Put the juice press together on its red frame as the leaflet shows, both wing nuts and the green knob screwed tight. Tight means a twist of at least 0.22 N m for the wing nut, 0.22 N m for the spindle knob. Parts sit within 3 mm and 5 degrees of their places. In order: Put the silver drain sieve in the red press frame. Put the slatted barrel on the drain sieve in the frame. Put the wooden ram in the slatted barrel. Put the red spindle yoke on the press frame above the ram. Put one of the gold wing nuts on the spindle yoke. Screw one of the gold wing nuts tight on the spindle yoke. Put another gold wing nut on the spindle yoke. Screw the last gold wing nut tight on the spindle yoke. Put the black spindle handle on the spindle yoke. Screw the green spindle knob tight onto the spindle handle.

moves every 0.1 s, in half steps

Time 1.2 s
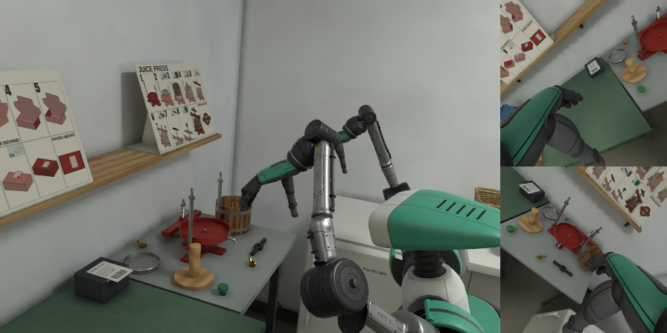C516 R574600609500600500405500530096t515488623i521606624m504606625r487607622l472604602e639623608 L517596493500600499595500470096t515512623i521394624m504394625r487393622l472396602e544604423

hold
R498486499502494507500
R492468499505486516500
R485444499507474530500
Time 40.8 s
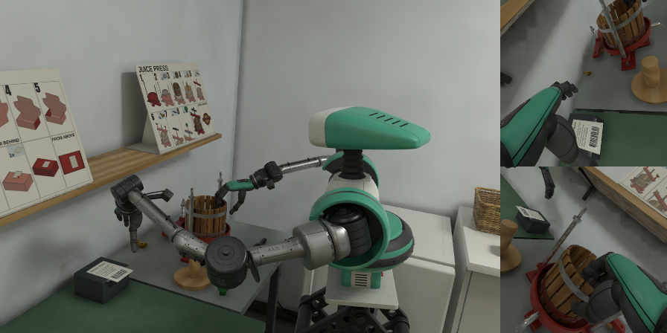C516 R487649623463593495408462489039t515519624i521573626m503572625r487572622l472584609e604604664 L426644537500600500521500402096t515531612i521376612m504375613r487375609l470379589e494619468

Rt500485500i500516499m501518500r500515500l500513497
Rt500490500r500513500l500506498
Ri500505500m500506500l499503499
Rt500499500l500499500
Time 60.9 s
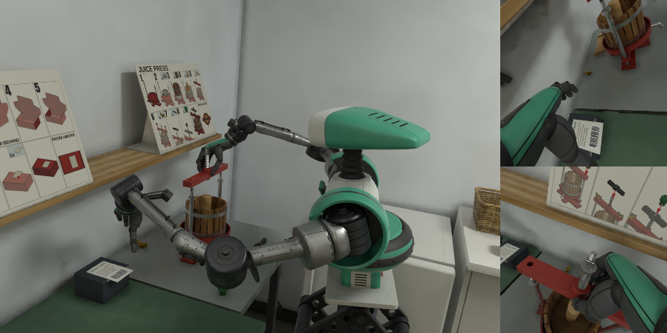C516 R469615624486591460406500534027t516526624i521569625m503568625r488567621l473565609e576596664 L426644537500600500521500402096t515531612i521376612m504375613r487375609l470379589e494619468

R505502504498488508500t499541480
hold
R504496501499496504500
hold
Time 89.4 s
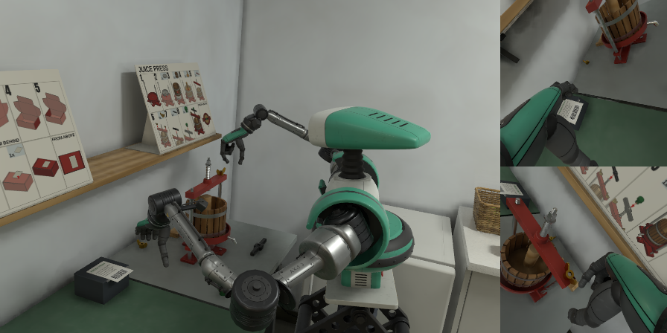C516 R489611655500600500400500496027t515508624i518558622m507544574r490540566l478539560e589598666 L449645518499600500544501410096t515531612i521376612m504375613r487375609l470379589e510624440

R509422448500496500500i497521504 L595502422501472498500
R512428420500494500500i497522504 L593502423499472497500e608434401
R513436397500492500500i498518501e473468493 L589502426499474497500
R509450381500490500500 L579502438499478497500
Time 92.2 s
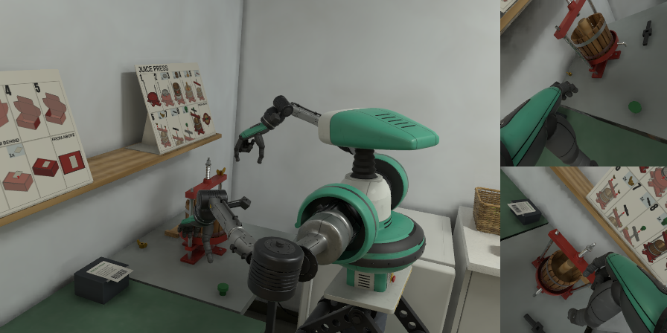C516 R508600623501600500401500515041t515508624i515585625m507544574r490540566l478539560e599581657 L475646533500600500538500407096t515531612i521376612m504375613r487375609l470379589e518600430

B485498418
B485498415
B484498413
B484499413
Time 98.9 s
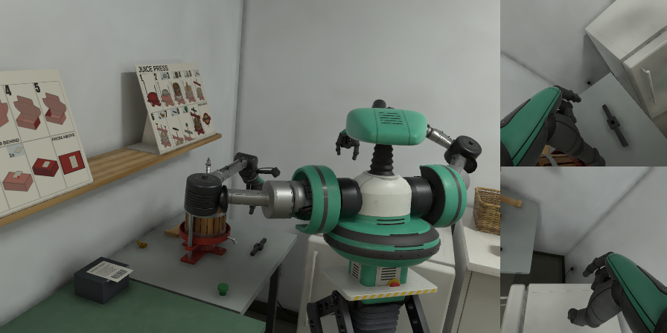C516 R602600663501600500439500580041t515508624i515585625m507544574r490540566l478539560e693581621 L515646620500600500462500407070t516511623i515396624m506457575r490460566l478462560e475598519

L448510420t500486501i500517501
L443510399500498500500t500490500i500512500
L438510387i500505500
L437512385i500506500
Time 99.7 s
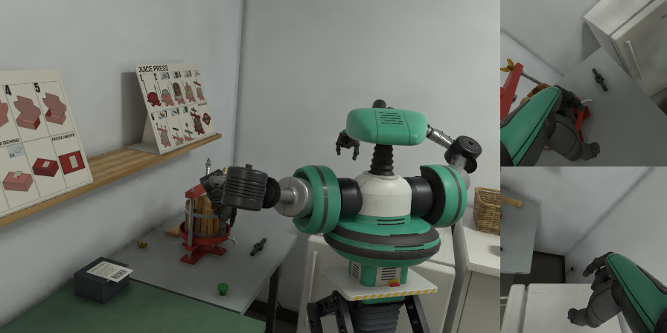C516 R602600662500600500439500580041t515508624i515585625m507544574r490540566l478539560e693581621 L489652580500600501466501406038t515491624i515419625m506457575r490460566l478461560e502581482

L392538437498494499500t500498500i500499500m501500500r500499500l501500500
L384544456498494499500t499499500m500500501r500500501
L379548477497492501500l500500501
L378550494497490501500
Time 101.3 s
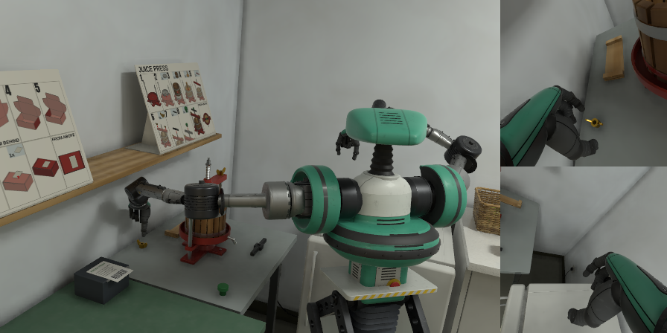C516 R602600662501600500439500580041t515508624i515585625m507544574r490540566l478539560e693581621 L415671612501600500518500402035t515487624i515418625m506457575r490460566l479461560e473607530

L483530539
L494538517502494501500
L501528504
hold
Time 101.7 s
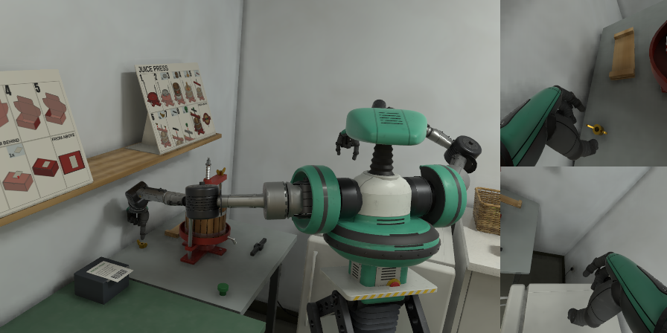C516 R602600662501600500439500580041t515508624i515585625m507544574r490540566l478539560e693581621 L412678617501600500523500403035t515487624i515418625m506457575r490460566l479461560e473611536

hold
hold
hold
hold
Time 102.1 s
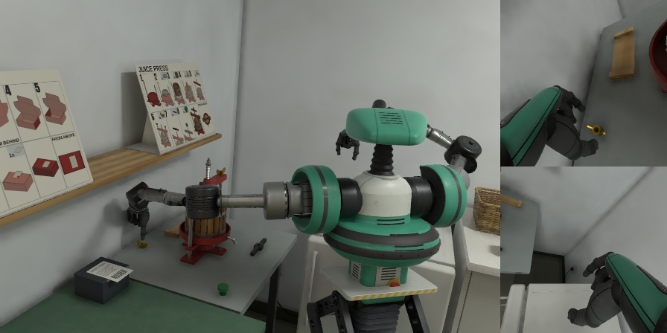C516 R602600662501600500439500580041t515508624i515585625m507544574r490540566l478539560e693581621 L413678617500600500523500403035t515487624i515418625m506457575r490460566l479461560e473611536

L497524497499504502500t501494500i500505500
L496548494499508502500
L497560497i500505500
L498552499t500496500i500505500
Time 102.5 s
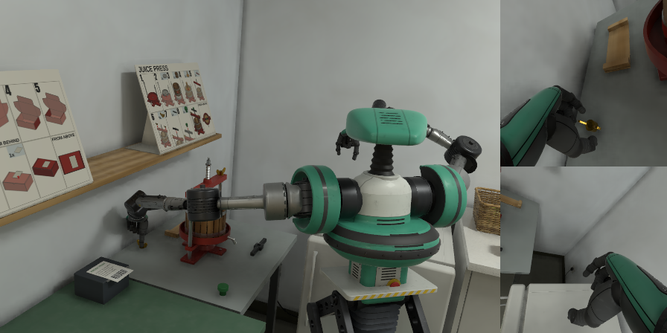C516 R602600662501600500439500580041t515508624i515585625m507544574r490540566l478539560e693581621 L412687617500600500519500402027t515482624i515423625m506457575r490460566l479461560e474614539

L500532500t500496500i500505500
Li500505500
Lt500496500i500504500
L500500500t500496500i500504500
Lt500496500i500504500
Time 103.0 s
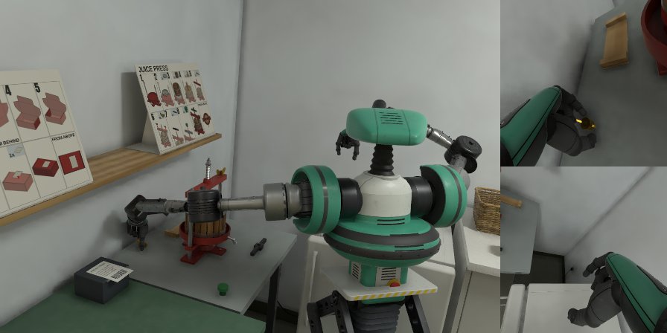C516 R602600662501600500439500580041t515508624i515585625m507544574r490540566l478539560e693581621 L412689617499600500519500402020t515478625i516429625m506457575r490460566l479461560e474616541

Lt500495500i500504500
Lt499495500i499505500
Lt499495500i499505500
Lt500494500i500505500
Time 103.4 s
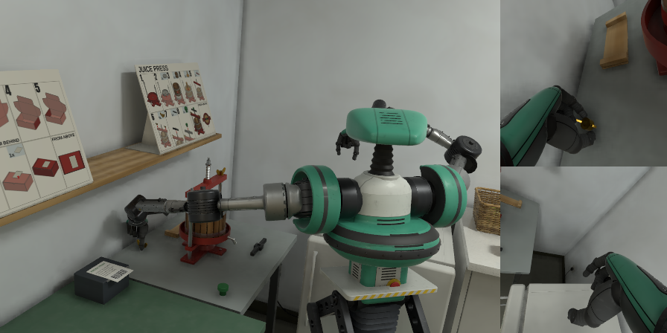C516 R602600662501600500439500580041t515508624i515585625m507544574r490540566l478539560e693581621 L412689617499600500519500402013t515474625i515434625m506457575r490460566l479461560e474616541

Lt500494500i500505500
Lt500494500i500506500
Lt500498500i500501500
Lt500494498i501505498m500500499r500500499l500500499
Lt501490497i502509497m500500497r500500497l500500497
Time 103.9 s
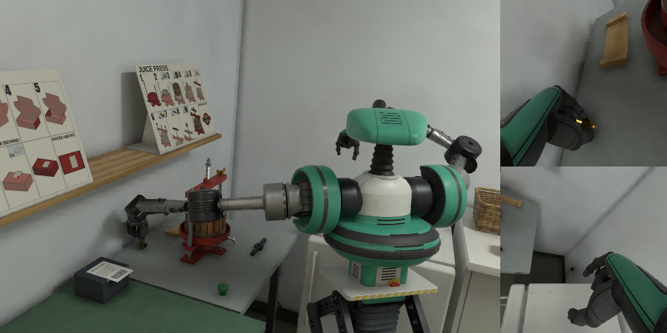C516 R602600662501600500439500580041t515508624i515585625m507544574r490540566l478539560e693581621 L412689617499600500519500402008t515470625i515437626m506457575r490460566l479461560e474616541

Lt501487496i502512496l501500497
Lm500500497r500500497
L500496500t501487496m500500497r500500497l501499497
L500480500m500500497
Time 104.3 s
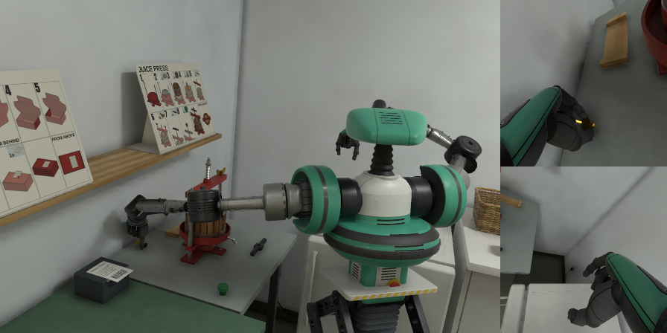C516 R602600662501600500439500580041t515508624i515585625m507544574r490540566l478539560e693581621 L412689617499600500519500402006t515469624i516438625m506456571r490460563l479460556e474616541

L501460498t501488497m500500497r500500497
L502448488i502512497m500500497r500500497l500500498
L505448472
L509462446500498500500m500500497r500499497l500500498
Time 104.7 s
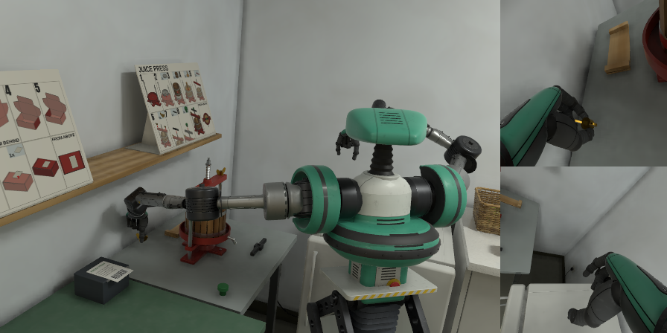C516 R602600663501600500439500580041t515508624i515585625m507544574r490540566l478539560e693581621 L412681614499600500519500402006t516468624i516438626m506456567r490460559l479460553e473611535

L513478420498496499500
L525484397498490499500i501512496m500500497l500499498
L539478388501484498500e528444381
L556464394501478498500m500499498r500499499e541440381
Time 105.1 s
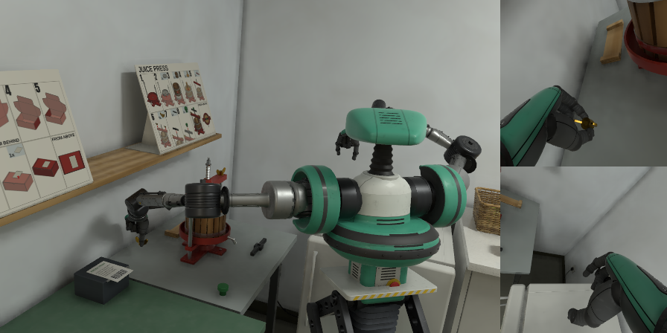C516 R602600663501600500439500580041t515508624i515585625m507544574r490540566l478539560e693581621 L417676595499600499526500403006t516469625i516438626m506456564r490459557l478459551e476601514

L566448408501472498500e553434391
L570430422499470497500e562420407
L569418432501472498500r499499499l500499500e570414422
L567408442501474498500e574418436
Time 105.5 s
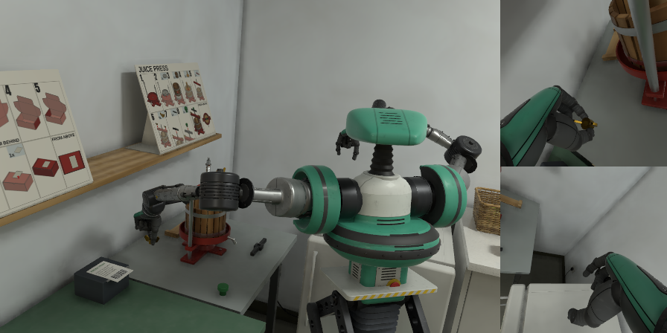C516 R602600662501600500439500580041t515508624i515585625m507544574r490540566l478539560e693581621 L431663578499600500545501411007t516469625i515438626m506455563r490458556l478459551e488586494

L564400452499476497500
L562392464499476497500
L561390476499476497500
L559390500499474497500e556474472
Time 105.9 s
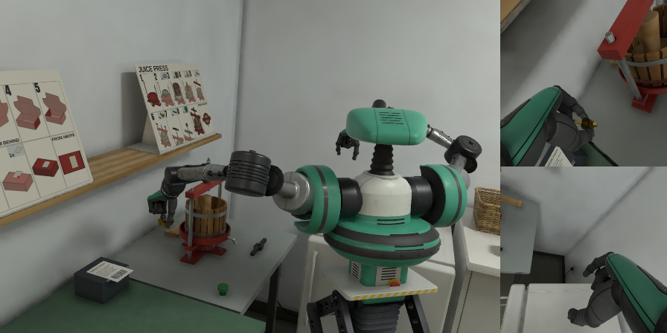C516 R602600662501600500439500580041t515508624i515585625m507544574r490540566l478539560e693581621 L443642570499600500560500420007t516469625i515438626m506455563r490458556l478458551e505571485

L555392526499474497500e520512477
L545400555501472498500e476538496
L536408575500472500500e449522527
L533424586501472498500
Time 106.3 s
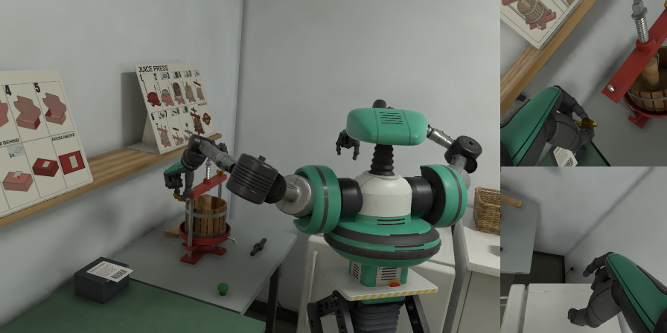C516 R602600662501600500439500580041t515508624i515585625m507544574r490540566l478539560e693581621 L453622580499600500574500433007t516469625i515438626m506455563r490458556l478458551e503574484

L528440587501476498500
L524464575501480498500
L519486559500486500500
L510510533500492500500
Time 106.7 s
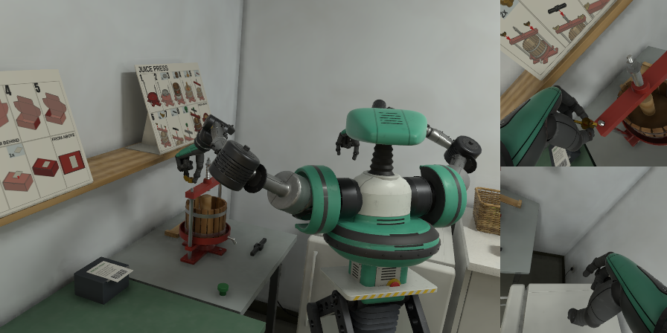C516 R602600663501600500439500580041t515508624i515585625m507544574r490540566l478539560e693581621 L458614595500600499583500444007t516469625i515438626m506455563r490458556l478458551e494571497

L504524514502496501500
L501522503
hold
Lt499489496r500499500
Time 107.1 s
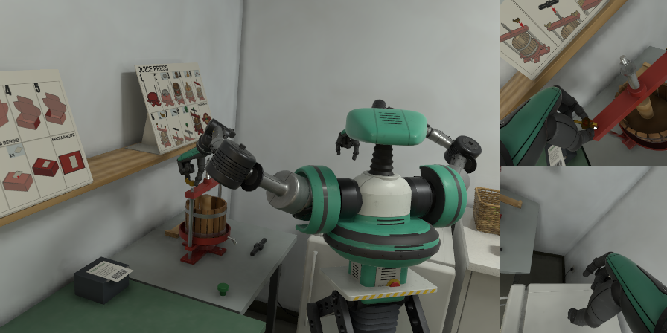C516 R602600662501600500439500580041t515508624i515585625m507544574r490540566l478539560e693581621 L459618597500600500584500446007t516469625i515438626m506455563r490458556l478458551e492571498

hold
hold
L500504500501500504500
L502508501502500507500
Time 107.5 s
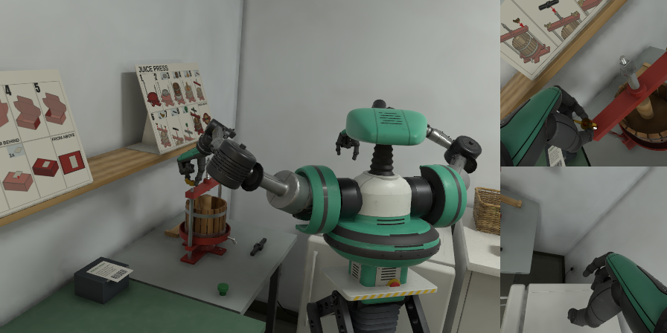C516 R602600662501600500439500580041t515508624i515585625m507544574r490540566l478539560e693581621 L459618597499600500584501446007t515469624i515439626m506455563r490457556l478458551e493571498

L503512499502500507500
L503512499
L500514500
L500512500500506500500
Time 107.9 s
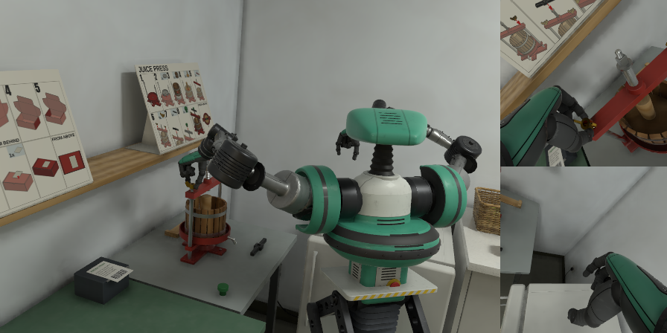C516 R602600662501600500439500580041t515508624i515585625m507544574r490540566l478539560e693581621 L459620597495600501584504446007t515469624i515439625m506455563r490457556l478458551e493570498

L500508500500530500500
L499502497500556500500
L499498497502570501500
L501498498502574501500
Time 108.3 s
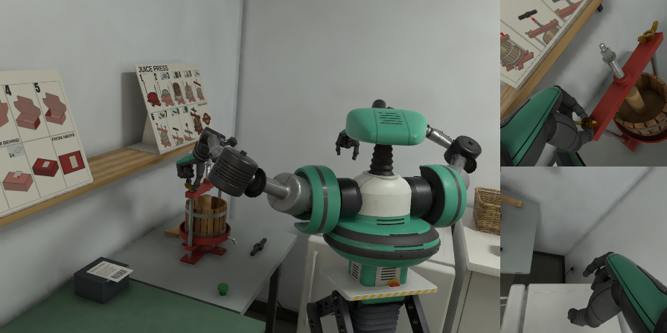C516 R602600662501600500439500580041t515508624i515585625m507544574r490540566l478539560e693581621 L459622597496600502562504422006t515468624i515438626m506455563r490457556l478458551e494575493

L501498498500574500500
L500496500500570500500
L500496500502546501500
hold
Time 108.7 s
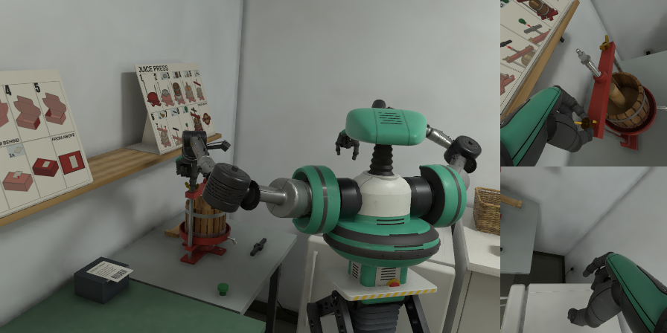C516 R602600663501600500439500580041t515508624i515585625m507544574r490540566l478539560e693581621 L459622597498600504522505403006t516468624i515439625m506455563r490457556l478458551e491584492

hold
hold
L500498500498500499500t500492498i502509497
L501496498t500497499i501503499
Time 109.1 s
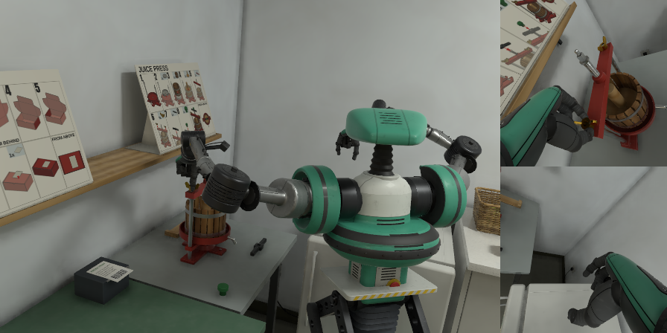C516 R602600662501600500439500580041t515508624i515585625m507544574r490540566l478539560e693581621 L459622597498600504521504402007t516468624i516438625m506455563r490457556l478458551e491584492

L502494501496500499500t500501500i500499500
L502492501496500499500t500501500
L502488501494500498500t500502500i499498500
L504488499494500498500t500502500i499498500
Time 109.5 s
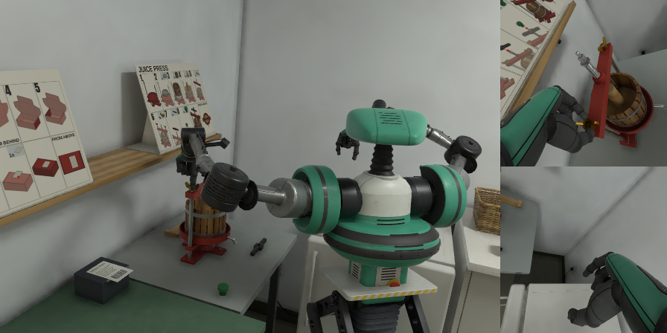C516 R602600662501600500439500580041t515508624i515585625m507544574r490540566l478539560e693581621 L459620597499600501521501402010t516470624i515436626m506455563r490457556l478458551e490584493

L519494494494504498500t500506500i500493500m500500502r500501501l500501501
L535498482498508499500t500511500i500489499m500501505r500500503l500500503
L536500466500508500500t500514501i500486500m500501504r500502506l500501504
L522498451500508500500t500510500i500490500m500501507r500501504l501502506
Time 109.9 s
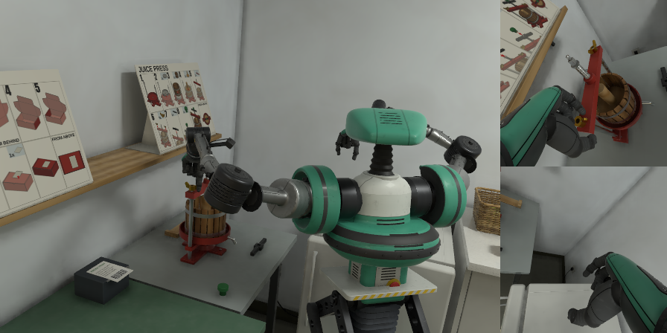C516 R602600663501600500439500580041t515508624i515585625m507544574r490540566l478539560e693581621 L465620592500600500517500401027t515482624i515423625m506456567r490458560l478459554e492583490

L498498447498510499500m500500506r500503504
L476500452498510499500i500499500m500500506r500502503l500501502
L458502467500508500500r500501503l500500502
L450502486500508500500
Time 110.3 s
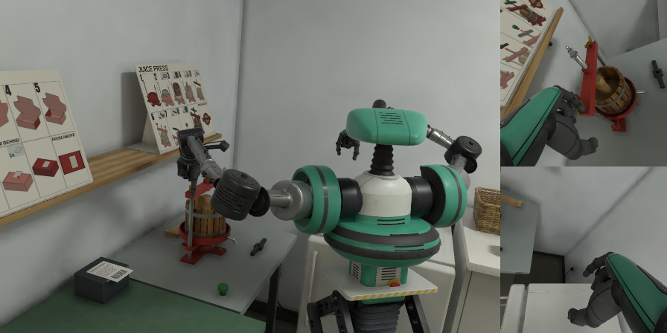C516 R602600663501600500439500580041t515508624i515585625m507544574r490540566l478539560e693581621 L460620584500600500510500400032t515485624i516419626m506457574r490460564l478460558e496585486

L452500512500508500500i499504499r500500502
L462500534498508499500r500499502
L485500546500508500500l501501501
L508502547500508500500
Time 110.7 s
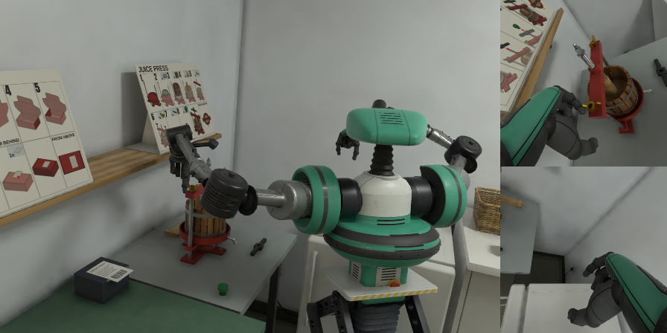C516 R602600662501600500439500580041t515508624i515585625m507544574r490540566l478539560e693581621 L454620590500600500504500400029t515485624i515426624m506456574r490460566l478461560e489587492

L531502535i499495501
L544502519i499493501
L548502495i499493501
L542500474i500496500
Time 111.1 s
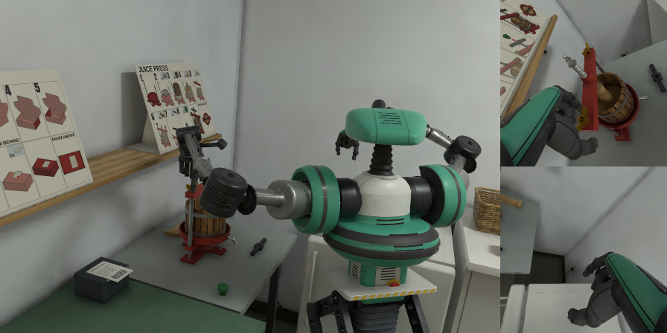C516 R602600663501600500439500580041t515508624i515585625m507544574r490540566l478539560e693581621 L462620592500600499503499400033t515485624i513418625m506456574r490460566l479461560e489587493

L523498457
L501498452500502500500i501502500
L478500459i502504500
L461500472i502506500
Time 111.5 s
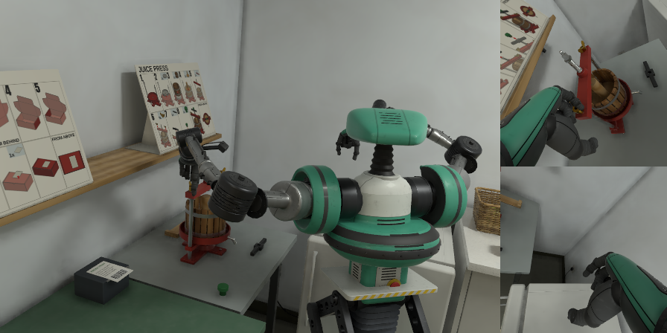C516 R602600662501600500439500580041t515508624i515585625m507544574r490540566l478539560e693581621 L462620584500600500502500400035t515485624i515415625m506456574r490460566l479461560e495587486

L453500495i501508500
L455500517i500507500
L469502536i499504500
L486502548i498501500
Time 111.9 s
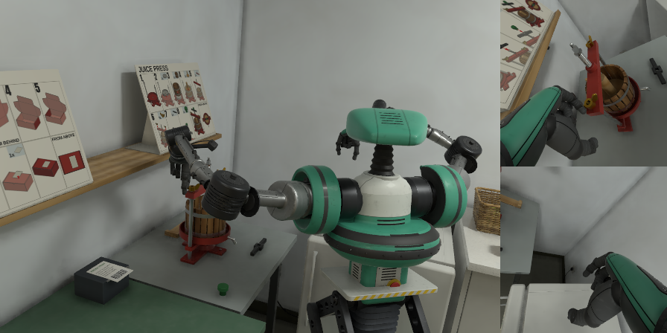C516 R602600662501600500439500580041t515508624i515585625m507544574r490540566l478539560e693581621 L454620588500600499501499400029t515485624i517426625m506456574r490460566l479461560e490588491

L512502546i498498500
L531502535i498495500
L546502515i498492501
L550504495i499490501
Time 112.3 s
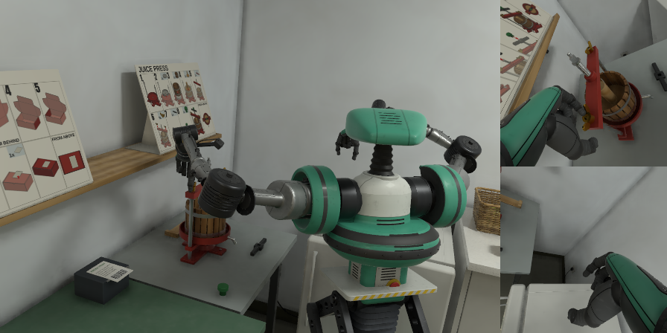C516 R601600662501600500439500580041t515508624i515585625m507544574r490540566l478539560e693581621 L460620593499600500502500400029t515485624i514426625m506456574r490460566l479461560e488588494

L542506474i500490501
L528506461i501491500
L500500454i501499500
L478498457i501503500
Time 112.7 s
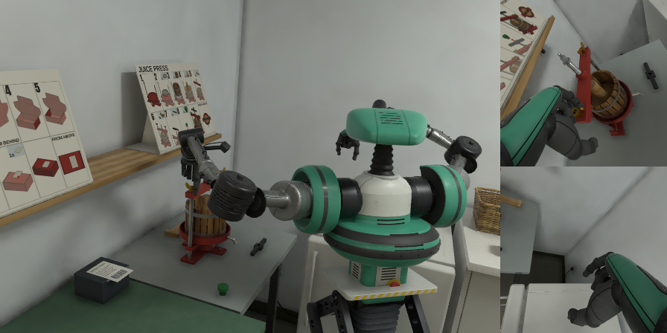C516 R602600663501600500440500580041t515508624i515585625m507544574r490540566l478539560e693581621 L463620586500600500502500400036t515485624i514412625m506456574r490460566l479461560e494587487

L460500474i501506500
L449500496i500508500
L455502521i499508500
L467502537
